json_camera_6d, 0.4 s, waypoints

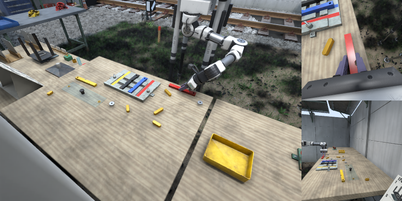R 200 -81 935, -53 31 79, 54 -59 60, 24. Base. Camera 615, 0 -72 -70
{"arm": {"position": [0.200, -0.081, 0.935], "rotation": [-0.649, -0.746, -0.147, 0.541, -0.590, 0.599], "gripper": 0.024}, "base": [0.000, 0.000, 0.000]}

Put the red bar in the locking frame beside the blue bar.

{"arm": {"position": [0.200, -0.091, 0.925], "rotation": [-0.653, -0.742, -0.151, 0.534, -0.593, 0.603], "gripper": 0.000}, "base": [0.000, 0.000, 0.000]}
